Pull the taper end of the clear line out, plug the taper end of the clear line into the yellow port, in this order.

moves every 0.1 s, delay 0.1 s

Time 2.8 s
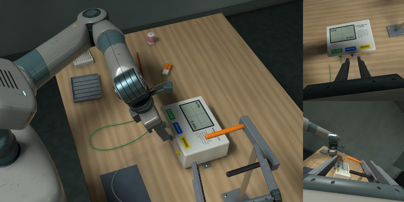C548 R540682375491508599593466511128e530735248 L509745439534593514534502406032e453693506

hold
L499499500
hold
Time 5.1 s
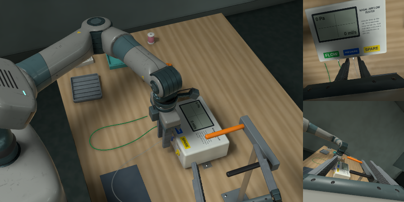C548 R540682375491508599593466511128e529735248 L509756441500600501534502406032e455700504

L500500501
L501500501
hold
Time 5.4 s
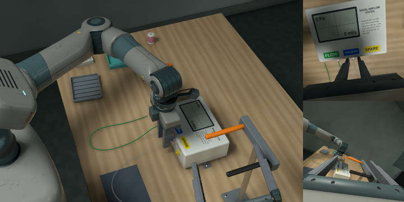C548 R540682375491508599593466511128e529735248 L509757441500600502534502406032e455700504

L500500500
hold
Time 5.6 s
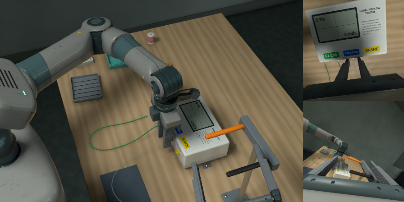C548 R540682375491508599593466511128e529735248 L509757441500600502534502406032e455700504

hold
L499499500500500500468
hold
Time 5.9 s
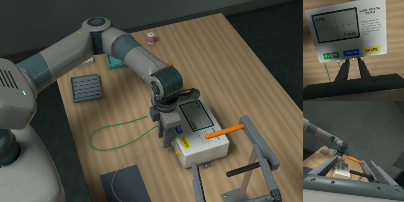C548 R540682375491508599593466511128e529735248 L509757441500600502534502406032e455700504

hold
hold
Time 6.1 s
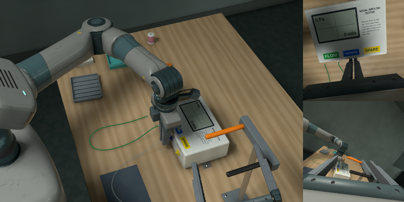C548 R540682375491508599593466511128e529735248 L509757441500600502534502406006e455700504

L499499500497500499500
L498499500492500497500
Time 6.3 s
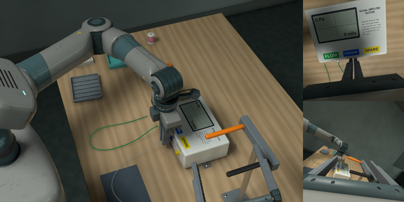C548 R540682375491508599593466511128e529735248 L509757441500600501534502406006e455700504

L498499499486500495500
L497499498482500493500
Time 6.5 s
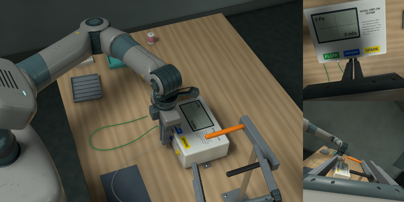C548 R540682375491508599593466511128e529735249 L509757441501600496534496406006e453701505

L496499497480499493500
L494499497480500493500
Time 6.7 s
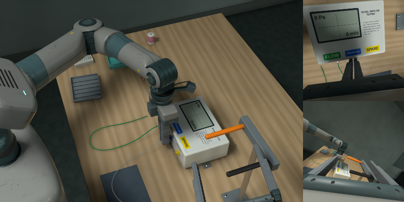C548 R540682375491508599593466511128e529735249 L509757441506599485533484407006e447704508

L490499496482500494500
L486499494486500495500
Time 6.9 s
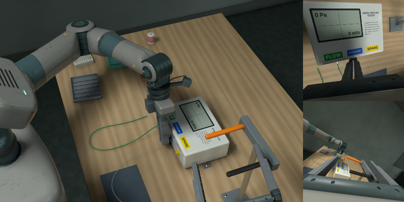C548 R540682375491508599593466511128e529735248 L509757440510596473533471410006e440708511

L485499495
L491499497496500499500
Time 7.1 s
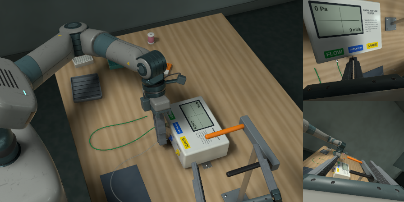C548 R539682375491508599593466511128e529735249 L506757439513593465532463413006e434711514

hold
hold
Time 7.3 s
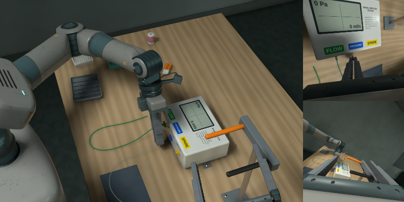C548 R539682375491508599593466511128e529735248 L505757439513592464532461413006e431712514

hold
hold
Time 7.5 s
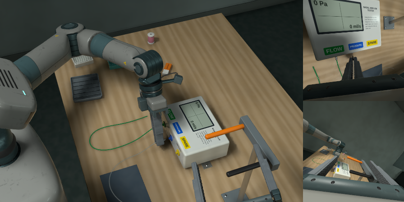C548 R540682375491508599593466511128e529735249 L505757439513592463532461414006e431713514

L500499495
L502499490
L505499481
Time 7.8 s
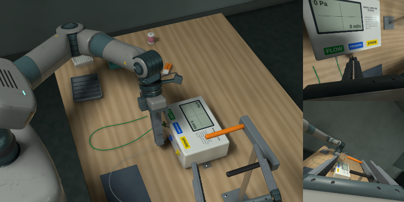C548 R540682375491508599593466511128e529735249 L505757438513592463532461414006e431713514

L508499474
L510499471
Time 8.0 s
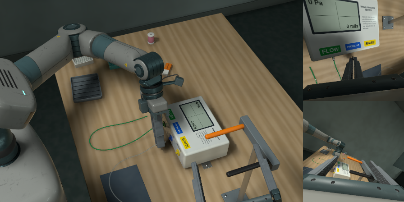C548 R540682375491508599593466511128e529735249 L506757436513592463532461414006e434713513

L511499472e527499488
L510499480
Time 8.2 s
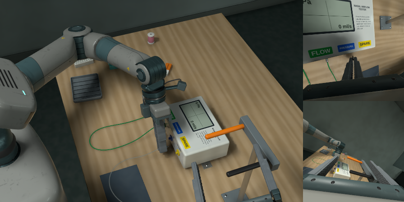C548 R540682375491508599593466511128e529735249 L508757431513592464532461413006e438713511

L508499488
L505499495
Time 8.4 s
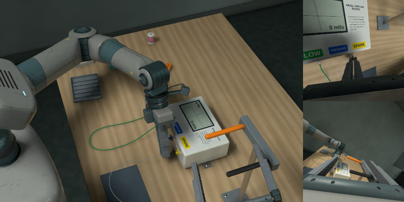C548 R540682375491508599593466511128e530735248 L510757426513592464532461413006e443713509

hold
hold
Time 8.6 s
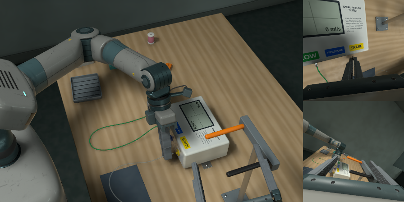C548 R540682375491508599593466511128e530735248 L511757425513592464532461413006e444713508

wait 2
L498499500
hold
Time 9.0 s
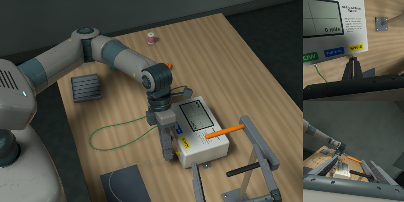C548 R540682375491508599593466511128e530735248 L511757425513592463532461414006e444713508

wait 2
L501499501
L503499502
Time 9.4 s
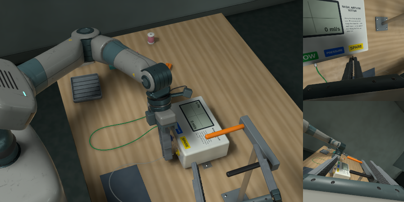C548 R540682375491508599593466511128e530735248 L511757425513592463532461414006e444713508

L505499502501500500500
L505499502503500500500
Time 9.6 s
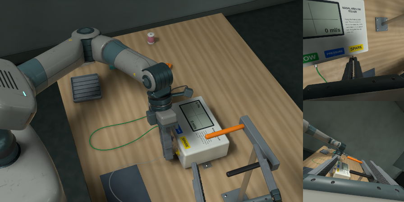C548 R540682375491508599593466511128e530735248 L512757425513592463532461414006e444713508

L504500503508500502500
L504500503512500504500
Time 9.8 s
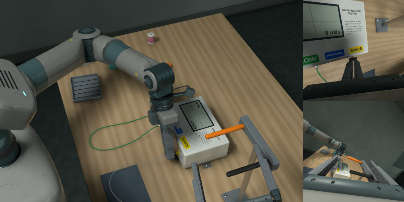C548 R540682375491508599593466511128e530735248 L513757426513593465532463413006e445712508

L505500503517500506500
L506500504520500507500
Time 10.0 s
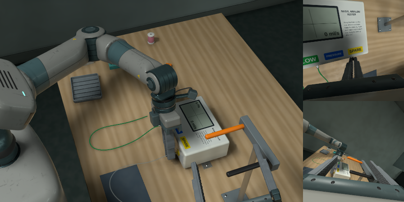C548 R539682375491508599593466511128e530735248 L513757426510596472533471410006e449710506

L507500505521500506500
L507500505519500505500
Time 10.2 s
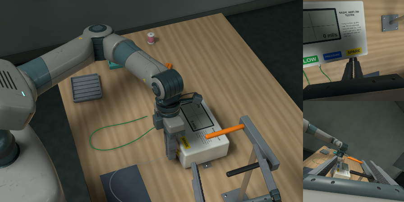C548 R539682375491508599593466511128e530735248 L514757426504599484534484407006e456706503

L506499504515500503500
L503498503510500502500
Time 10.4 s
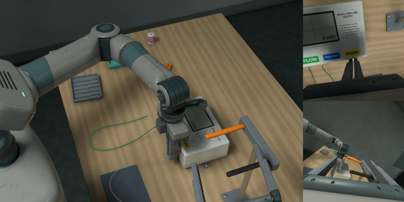C548 R540682375491508599593466511128e530735248 L515757427501600495534495406006e463702498

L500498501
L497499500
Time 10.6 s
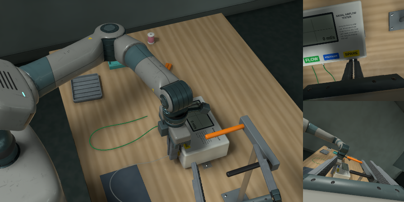C548 R540682375491508599593466511128e530735248 L515757427499600501534501406006e466700495

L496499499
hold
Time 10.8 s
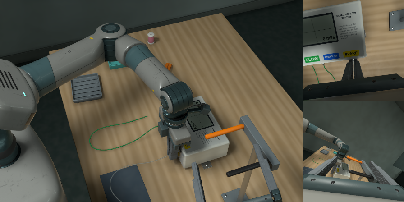C548 R540682375491508599593466511128e530735248 L515757427499600502534502406006e467699495

L496498499
hold
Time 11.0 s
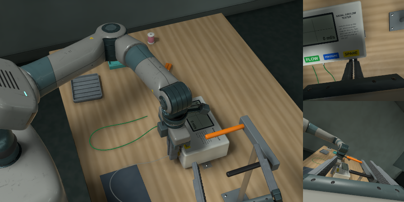C548 R540682375491508599593466511128e530735248 L515757427500600502534502406006e467699495

hold
L496498499500500501510
L496498499500500501508
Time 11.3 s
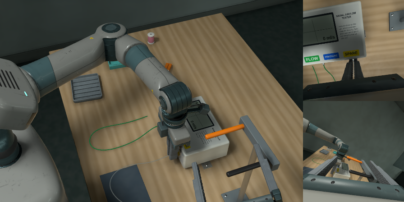C548 R540682375491508599593466511128e530735248 L515757427500600502534502406006e467699495

L497498499500500500500
hold
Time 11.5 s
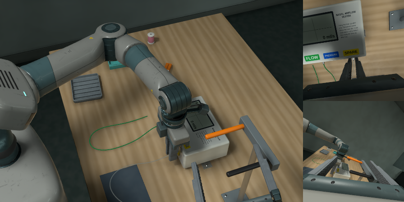C548 R539682375491508599593466511128e530735248 L514757427499600502534502406014e467699495

L498500500
hold
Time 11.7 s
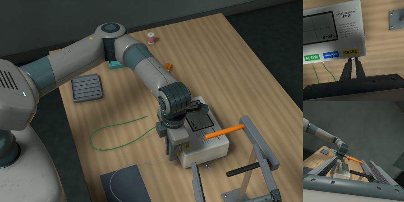C548 R540682375491508599593466511128e530735248 L514757427500600502534502406014e467699495

L497500500
hold
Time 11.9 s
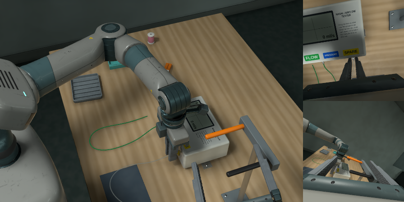C548 R540682375491508599593466511128e530735248 L514757427500600502534502406014e467699495

hold
hold
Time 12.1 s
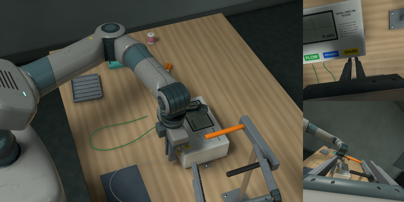C548 R540682375491508599593466511128e530735248 L513757427500600502534502406014e467699495

L499499500500500500486
hold
hold
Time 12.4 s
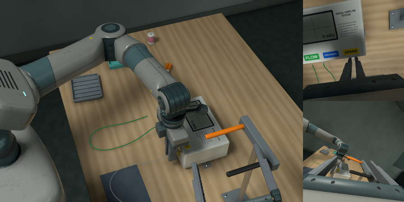C548 R540682375491508599593466511128e530735248 L513757427500600502534502406006e467699495

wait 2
L499499500498500499500
L500499500496500498500
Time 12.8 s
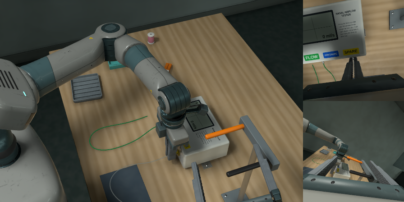C548 R540682375491508599593466511128e530735248 L513757427499600502534502406006e467699495

L501499500491500496500
L502499501487500495500
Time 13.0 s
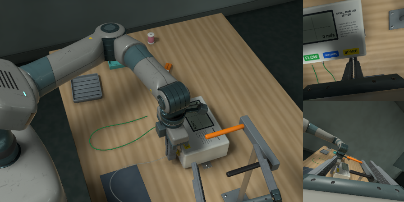C548 R540682375491508599593466511128e530735248 L514757427500600500534500406006e466700496

L503499501485500494500
L503499501484500494500
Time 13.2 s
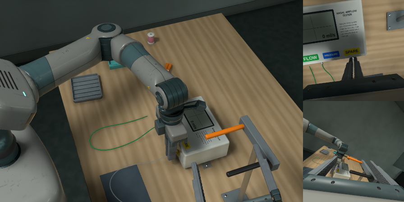C548 R540682375491508599593466511128e530735248 L514757426502600493534493406006e462702499

L504499501484500493500
L503499501485499493500
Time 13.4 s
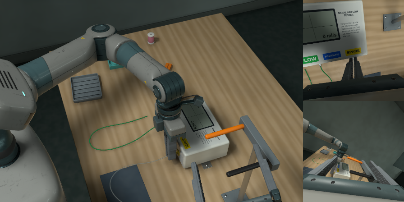C548 R539682375491508599593466511128e530735248 L514757426505598483533483407006e457705502

L503499501489499495500
L503499501493499496500
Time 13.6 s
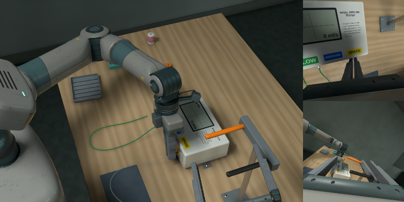C548 R539682375491508599593466511128e530735248 L514757426509596474532472410006e452709505

L501499501
L499499500
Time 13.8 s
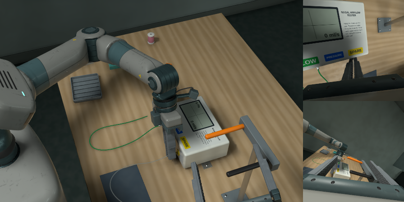C548 R539682375491508599593466511128e530735248 L514757426510594469532467411006e449711506

hold
L498499500
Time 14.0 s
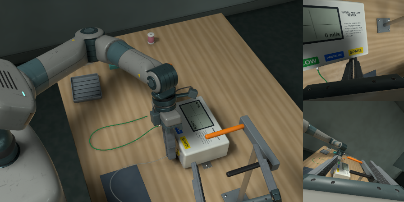C548 R540682375491508599593466511128e530735248 L514757426512594468532466412006e448711507

hold
hold
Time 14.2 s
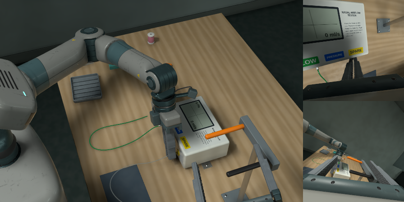C548 R540682375491508599593466511128e530735248 L514757426512594468532466412006e448711507

hold
hold
L498499500
L497499500
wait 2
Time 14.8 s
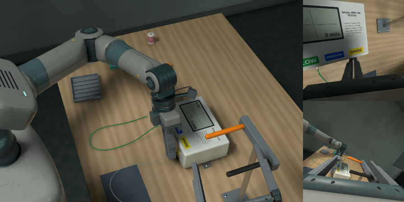C548 R540682375491508599593466511128e530735248 L514757426513594468532466412006e448712507

hold
L497499500500500501534
hold
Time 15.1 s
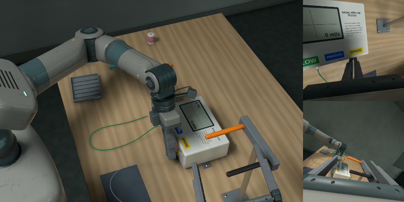C548 R540682375491508599593466511128e530735248 L514757426513594468532466412006e447712507

L498499500
hold
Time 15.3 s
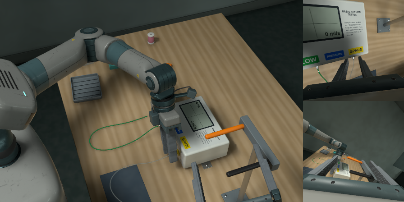C548 R539682375491508599593466511128e530735248 L513757426512594468532466412040e448711507

L499497500
L498494502
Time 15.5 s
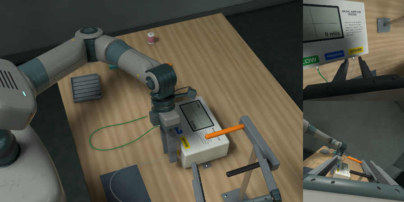C548 R540682375491508599593466511128e530735248 L514757426512594468532466412040e448711507

L497486504
L495476506
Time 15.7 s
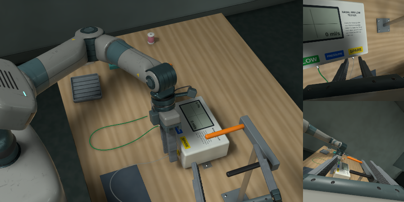C548 R540682375491508599593466511128e530735248 L513756426512594468532466412040e448711507

L493466507
L491459506
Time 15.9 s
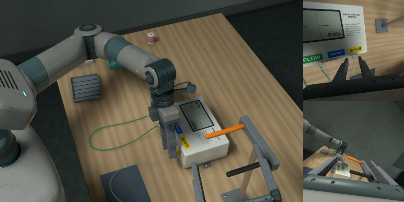C548 R540682375491508599593466511128e530735248 L513752427512594468532466412040e447709508

L489455506
L488455504
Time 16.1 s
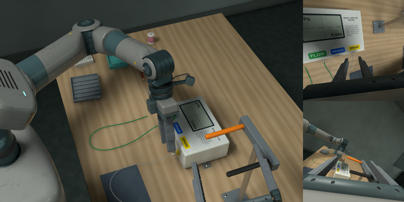C548 R540682375491508599593466511128e530735248 L511744428512594468532466412040e447705509

L489460503
L491470501
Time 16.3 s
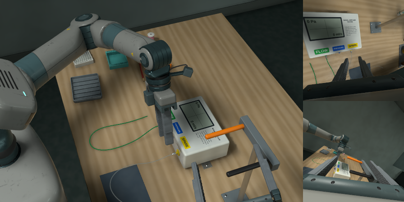C548 R540682375491508599593466511128e530735248 L510737429512594468532466412040e446700510

L493481500
L496490500
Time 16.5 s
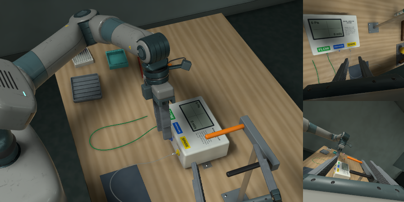C548 R540682375491508599593466511128e530735248 L508732429512594468532466412040e446697510

hold
hold
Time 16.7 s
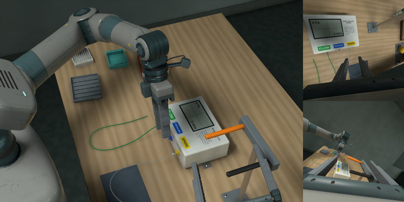C548 R540682375491508599593466511128e530735248 L508730429512594468532466412040e446695510

hold
hold
